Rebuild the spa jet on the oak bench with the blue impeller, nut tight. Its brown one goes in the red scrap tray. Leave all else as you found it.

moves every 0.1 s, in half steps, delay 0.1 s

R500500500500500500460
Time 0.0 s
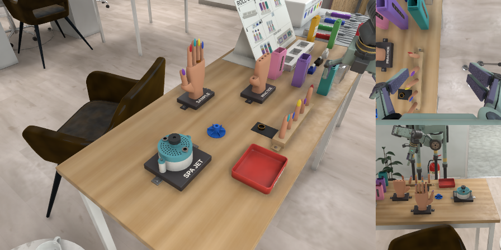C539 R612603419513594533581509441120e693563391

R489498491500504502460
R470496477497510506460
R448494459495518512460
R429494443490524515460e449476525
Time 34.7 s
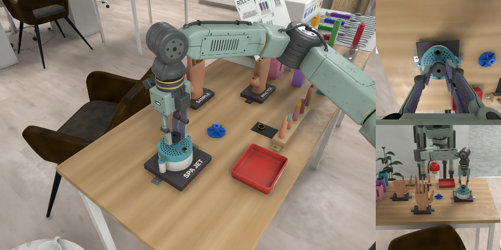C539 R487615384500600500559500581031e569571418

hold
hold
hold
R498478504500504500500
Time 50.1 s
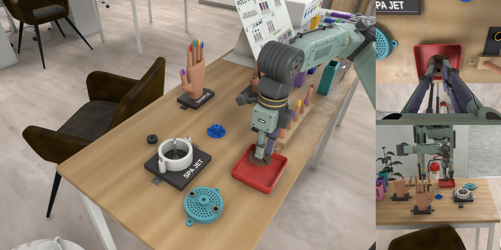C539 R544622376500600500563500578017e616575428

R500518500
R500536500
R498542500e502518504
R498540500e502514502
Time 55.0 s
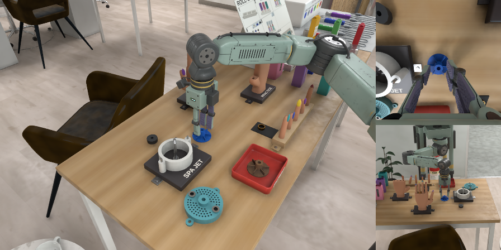C539 R507633412500600500563500578037e595584429

hold
hold
R500500500500500500464
hold
hold
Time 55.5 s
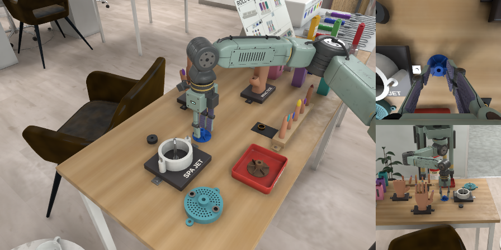C539 R507634412500600500563500578034e595585429

hold
hold
hold
hold
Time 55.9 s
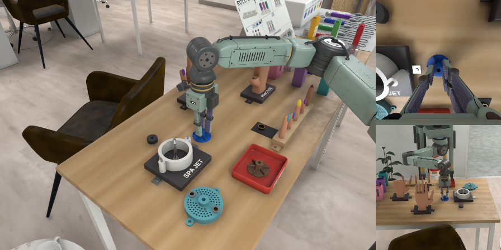C539 R507634412500600500563500578018e595585429

hold
hold
R500486500e498484498
R500464500
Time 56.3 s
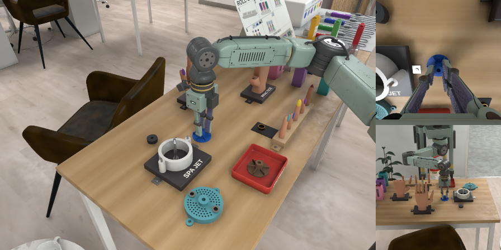C539 R507634412500600500563500578017e595585429

R500438500
R500416500e497448492
R495408491e494418483
R486408480e482424480
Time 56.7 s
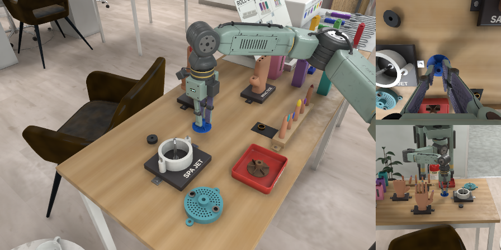C539 R507622413500600500563500578017e594577428

R472432459e462452480
R454462437e444474480
R444484422e432486479
R444496420e432490477
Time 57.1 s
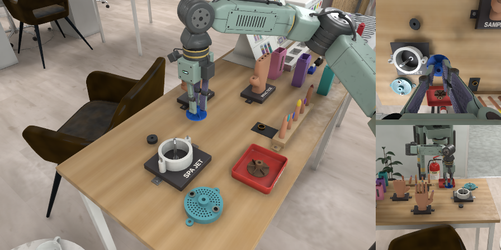C539 R501607404500600500563500578017e587565423

R447500424e436492475
R452502435e440492474
R466510454
R482518476
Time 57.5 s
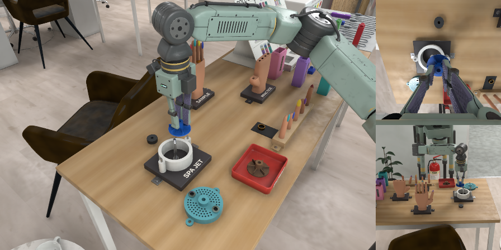C539 R489607387500600500563500578017e572563417

R495516491
R498508498
hold
hold
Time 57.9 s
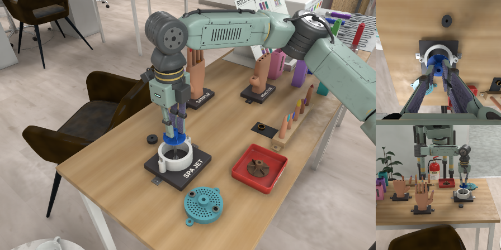C539 R487609384500600500563500578017e570565417

R500506500
R500514502
R500518502
R502516500
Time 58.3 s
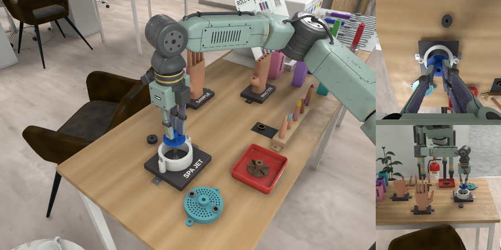C539 R487611384500600500563500578017e570566417

R502518500
R500522500
R500518500
hold
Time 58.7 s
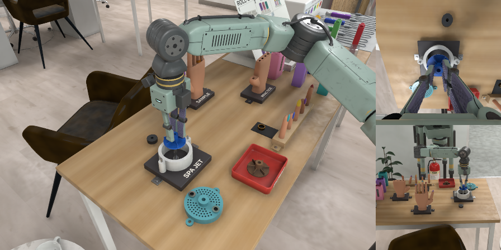C539 R487613384500600500563500578017e570567418

hold
R500528500
R500548500e501516506
R500560500e501520506
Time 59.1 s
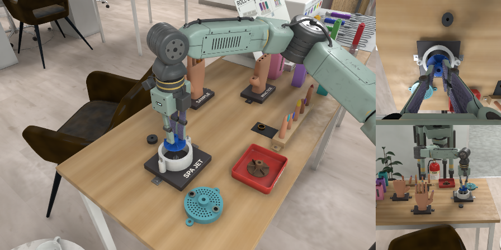C539 R487616384499600500563500578017e570568418

R500560500e503526508
R500556502e501528508
R500546500e501520506
R500538500
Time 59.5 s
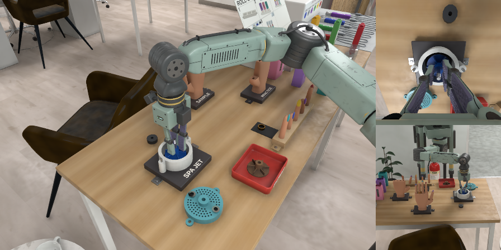C539 R487626384500600500563500578017e570572419

R500530500
R500520500
R500516500
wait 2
R500508500
R500502500500500500510
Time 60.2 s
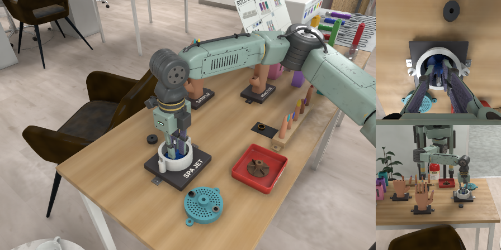C539 R487629384500600500563500578017e570574420

R500500500
hold
hold
R500496500
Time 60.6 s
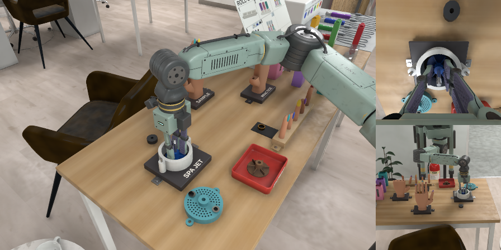C539 R487629384500600500563500578028e570574420

R500476500
R500450500
R500428500503500506500e509460493
R502418498505500513518e519452494
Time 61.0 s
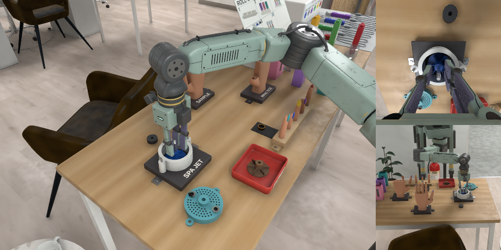C539 R487623384499600500563500578028e570572419

R512430479506500519500
R523454456506500523500
R535480431502498522500
R547496412500498520500e533490507
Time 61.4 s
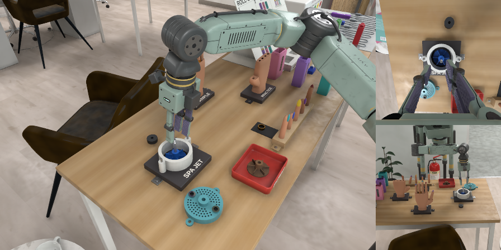C539 R490609380486599504562505578038e576564419

R550506407498500518500e526488505
R550514407498500518500e516492502
R545534414497500514500
R538554425497500508500
